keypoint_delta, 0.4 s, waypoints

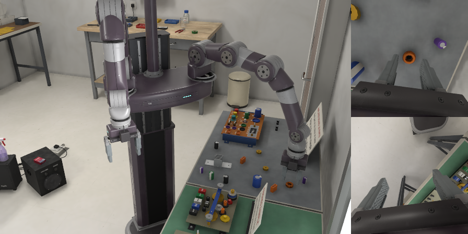R -195 693 1009, 0 100 0, 91 0 40, 94. L 466 898 1113, 0 100 1, 90 0 -43, 46. Base. Camera 938, -1 47 88, 100 1 0

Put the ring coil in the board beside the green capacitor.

R500500500500500500500500500 L500523501501499499501500499 B500500500
